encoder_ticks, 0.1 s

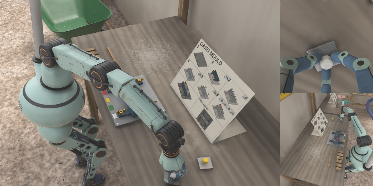R joints 68 69 33 11 68 13, 261 -685 30, 8 -11 -99, 11 -99 12, 19, tips 0 -18 147, 15 9 147, -16 9 146. Torso joints 256. Base. Camera -88 -1179 1076, 27 66 -70, 92 -38 0
2823,2828,2420,2171,2822,2195,19,0,-18,147,15,9,147,-16,9,146,256,0,0,2048

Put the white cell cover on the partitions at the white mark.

2824,2829,2419,2171,2823,2195,4,0,-16,147,12,7,145,-12,7,146,256,0,0,2048
